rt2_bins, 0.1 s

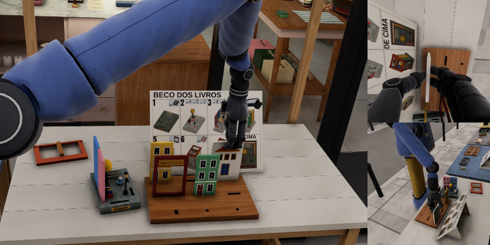R 581 -876 176, 0 0 -100, -100 6 0, 2, tips 0 -14 176, 15 10 178, -15 11 178. Base. Camera -678 -368 993, 84 -23 -49, -21 -97 8

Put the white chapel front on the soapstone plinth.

0 128 128 130 128 128 128 255 128 128 128 128 128 128 128 128 128 128 128 128
